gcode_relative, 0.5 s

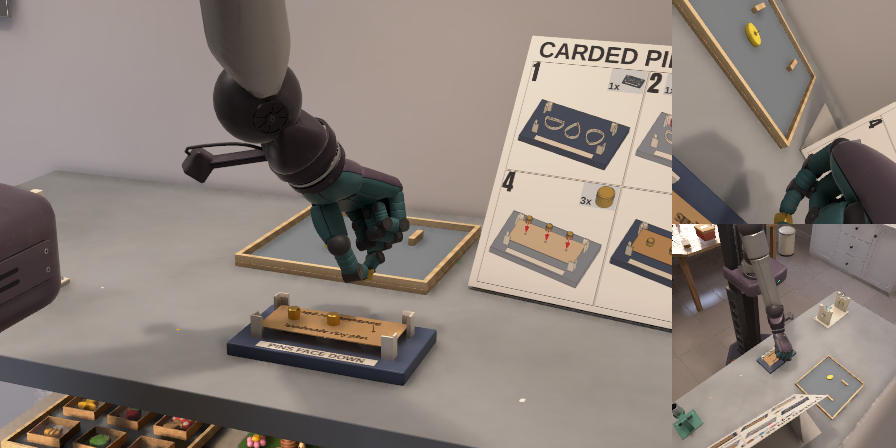R 480 -207 58, -1 -37 -93, 100 -3 0, 1, tips 18 35 105, 18 57 108, 7 45 63, -10 43 56, -22 41 51. Base. Camera -420 -531 426, 88 36 -31, 37 -93 0

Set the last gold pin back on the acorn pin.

G91 G1 X-32.2 Y-15.8 Z-16.2 A-0.1 B0.0 C2.9 S0.0
